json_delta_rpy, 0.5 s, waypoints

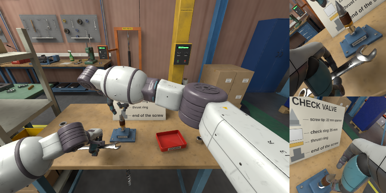R 743 239 210, 0 0 -100, 63 -77 -1, 21, tips 21 29 153, 23 87 154, 8 54 93. L 593 327 52, 1 6 -100, -98 -20 -2, 6, tips 26 -39 133, 27 -77 135, 9 -55 79. Base. Camera 214 14 594, 88 13 -47, 14 -99 0

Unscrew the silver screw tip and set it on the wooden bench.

{"right": {"position": {"x": 1.1, "y": -6.1, "z": -51.9}, "rotation": {"roll": 0.3, "pitch": 0.3, "yaw": 0.0}, "thumb": {"thumb_x": -0.2, "thumb_y": -0.2, "thumb_z": 0.0}, "index": {"index_x": -0.2, "index_y": 0.2, "index_z": 0.0}, "middle": {"middle_x": 0.0, "middle_y": -0.1, "middle_z": 0.0}}, "left": {"position": {"x": -0.3, "y": -0.3, "z": 0.3}, "grip": 0.00, "thumb": {"thumb_x": 1.1, "thumb_y": -8.4, "thumb_z": -3.3}, "index": {"index_x": 1.4, "index_y": 9.7, "index_z": -4.5}, "middle": {"middle_x": 0.0, "middle_y": 0.0, "middle_z": -0.1}}}
